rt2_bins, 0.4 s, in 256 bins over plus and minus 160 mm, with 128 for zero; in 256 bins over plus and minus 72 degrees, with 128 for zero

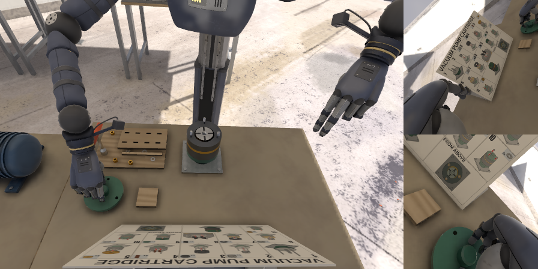R 625 -174 879, 0 0 -100, 86 51 0, 26, tips 15 18 124, 15 75 125, 6 43 74, -10 40 66, -21 39 60. L 422 370 1150, 0 0 -100, -91 42 0, 96, tips 15 12 123, 23 -105 125, 7 -106 126, -10 -40 66, -21 -39 60. Base. Camera 864 145 1490, -65 -11 -75, -23 97 6

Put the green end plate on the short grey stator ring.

0 128 128 128 128 128 128 210 128 133 128 128 123 128 128 128 128 128 128 128 128 128 128 128 128 128 128 128 128 0 128 128 128 128 128 128 128 128 128 128 128 128 128 128 128 128 128 128
